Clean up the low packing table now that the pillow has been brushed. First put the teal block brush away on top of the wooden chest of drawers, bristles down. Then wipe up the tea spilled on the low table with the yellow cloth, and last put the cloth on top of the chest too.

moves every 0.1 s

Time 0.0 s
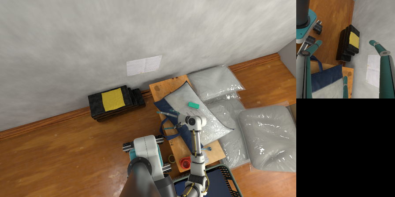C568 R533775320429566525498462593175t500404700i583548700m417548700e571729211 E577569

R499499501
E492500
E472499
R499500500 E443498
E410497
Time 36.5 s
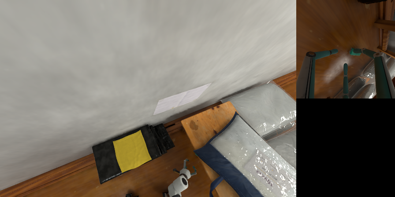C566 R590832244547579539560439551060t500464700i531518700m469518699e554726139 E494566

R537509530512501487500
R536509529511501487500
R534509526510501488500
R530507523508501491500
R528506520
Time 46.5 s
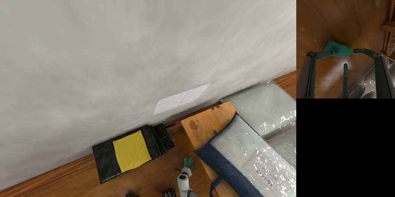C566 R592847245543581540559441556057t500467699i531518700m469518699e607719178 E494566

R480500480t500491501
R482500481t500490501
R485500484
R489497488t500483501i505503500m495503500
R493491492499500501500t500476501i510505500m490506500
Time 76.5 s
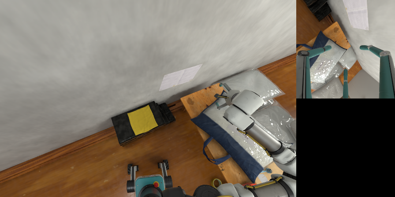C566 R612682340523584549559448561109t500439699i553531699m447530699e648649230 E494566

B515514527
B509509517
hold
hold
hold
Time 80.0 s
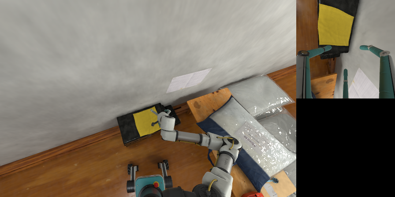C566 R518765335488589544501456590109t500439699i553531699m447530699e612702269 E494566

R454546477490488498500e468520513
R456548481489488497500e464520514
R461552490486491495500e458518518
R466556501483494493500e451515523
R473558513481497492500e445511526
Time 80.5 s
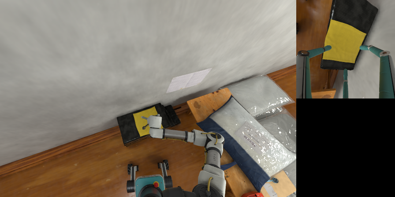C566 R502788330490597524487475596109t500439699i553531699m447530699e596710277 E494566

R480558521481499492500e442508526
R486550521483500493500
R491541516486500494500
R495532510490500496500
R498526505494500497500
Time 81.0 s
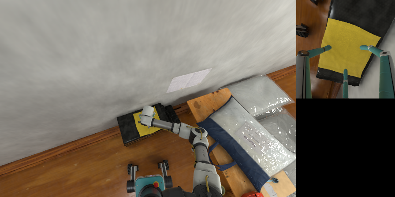C566 R498808335499600502485498599109t500439699i553531699m447530699e575713285 E494566

R499516502497500498500
hold
hold
hold
R500499499
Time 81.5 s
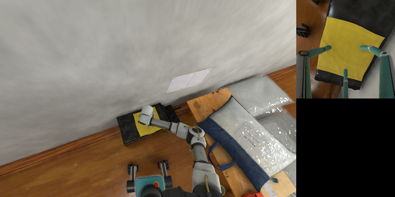C566 R498811335500600500485500599109t500439699i553531699m447530699e571714285 E494566

hold
R500500499
hold
hold
hold
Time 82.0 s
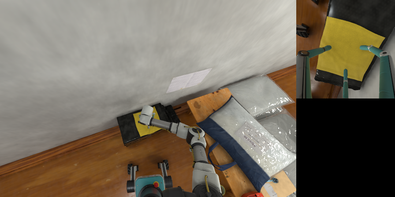C566 R498811335500600500485500599109t500439699i553531699m447530699e571714285 E494566

R500499499
R500501499
R500504499
R500506499
R499506499
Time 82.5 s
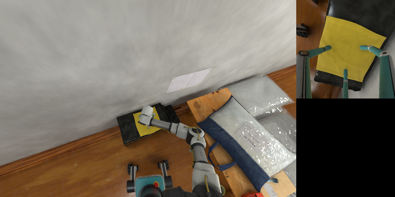C566 R498813335500600500485500599109t500439699i553531699m447530699e571714284 E494566

R499506499
R499506499
R500506500
R500506500
R500506500
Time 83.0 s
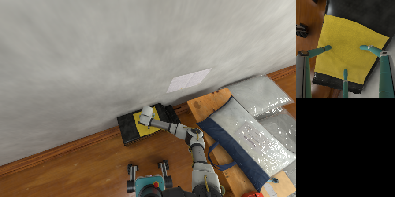C566 R498816335500600500485500599109t500439699i553531699m447530699e570715284 E494566

R499506499
R499506499
R500506499
R500506499
R500507499
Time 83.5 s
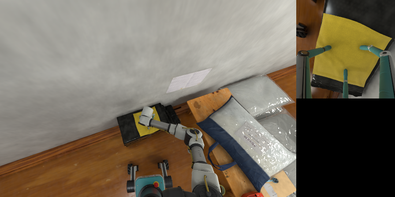C566 R498818335500600500485500599109t500439699i553531699m447530699e568716283 E494566

R500508499
R500498499
hold
Rt500501501
Rm499501501
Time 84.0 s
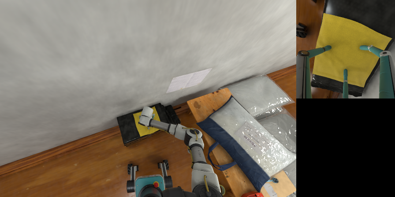C566 R498818335500600500485500599109t500439700i553531699m447530699e568717283 E494566

hold
hold
Ri501500501
R500501500
hold
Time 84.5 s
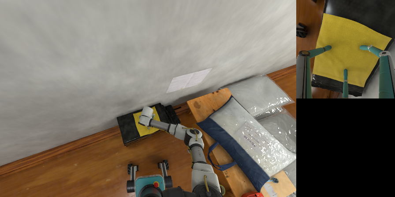C566 R498818335500600500485500599110t500439700i553531700m447531700e568717283 E494566

R500502499i501499500m500500499
Rt500505500i494496500m506497500
Rt500514499i483490499m517490499
Rt500523498i471484497m528484498
R500502499t500526497i469482495m531482495
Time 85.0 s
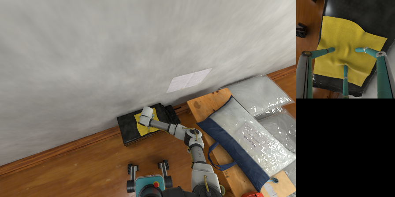C566 R498819335500600500485500599066t500457699i532519698m467519698e568717283 E494566

Rt500527496i471483494m529484494
Rt500525496i477486494m524486494
R500501500t500522496i482489495m518489495
R500501500t500518497i484492496m516491496
Rt500515497i484493495m516491495
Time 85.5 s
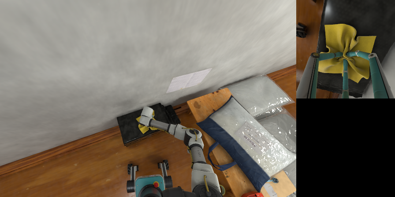C566 R498819335500600500485500599014t500484695i511505694m489506695e568717283 E494566

R500501499t500515497i483492495m517491495
Rt500515496i481491494m518490494
R500502499t500515496
Rt500516495i480490492m519489492
hold
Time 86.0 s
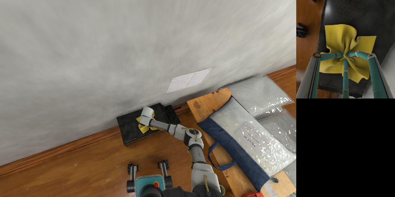C566 R498820335500600500485500599012t500486696i511505696m490506696e568717283 E494566

Rt500516495i479489492m520488492
hold
R500502500
Rt500517495m520488491
hold
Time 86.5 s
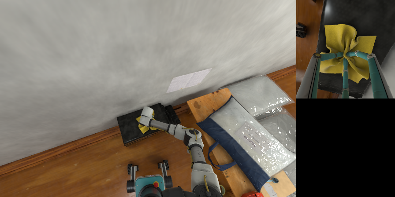C566 R498820335500600500485500599011t500486697i511504696m490506697e568717283 E494566

hold
Rt500518494i478489491m521488491
hold
hold
hold
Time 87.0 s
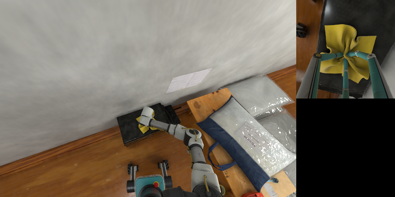C566 R498820335500600500485500599011t500487697i511505696m490506697e568717283 E494566

R500489499
R500479499
R503469500503501501500
R507463501506501503500t500517494
R514455502512503505500i477488491m522487490
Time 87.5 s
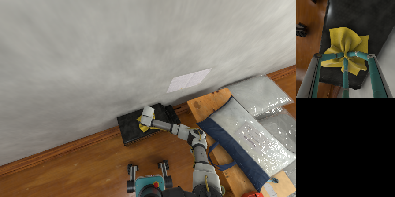C566 R500810336498600504486495599010t500488697i510505697m490506697e573715283 E494566

R520448503516504506500e554489488
R526444504519505507500
R531444506520506508500
R539451509520507508500
R547458513518509506500
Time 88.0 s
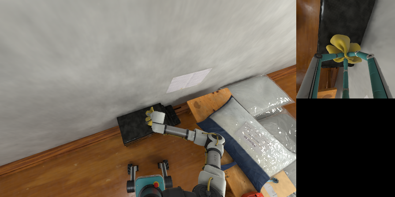C566 R511788340489594532496468595010t500489697i510505698m490506697e597711275 E494566

R554469517513512504500i477487489e547483476
R560477520509514502500e539481481
R563486522506515500500t500516494e533481483
R565493523504515499500i476488489e528483484
R566497523503515499500e525485485
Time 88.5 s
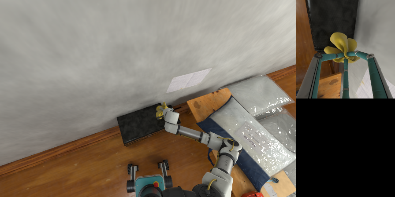C566 R537781350495590544515457589010t500489696i511505698m491507697e613704267 E494566

R567499523503515499500e523486485
R566499523504515500500e521486486
R566498524504515500500
R566498524504515499500
R566499524504515499500
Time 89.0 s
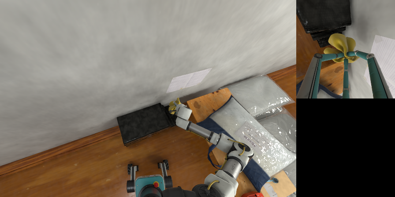C566 R566780361505588548534453582010t500489696i511504698m491507697e622698261 E494566

R566499524504515499500
R566499523504515500500e509490495
R566499523503515500500e507491498
R566501524504515499500m521486490e504493500
R565506524503514499500
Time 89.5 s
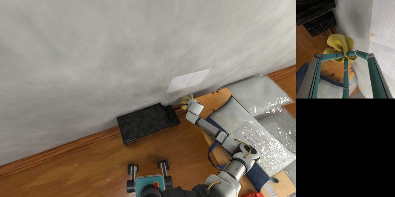C566 R595781371516585550550449570009t500489696i512503698m492507697e626694258 E494566

R563514523503513499500i475489489
R559525521502509500500
R554535518
R546540515t500516494
R536540512
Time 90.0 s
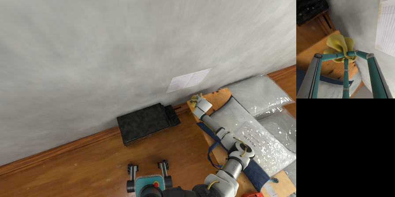C566 R618794380521584549557448564009t500489696i512503698m492507697e622697260 E494566

R523536508
R512530503
R504519500
hold
hold
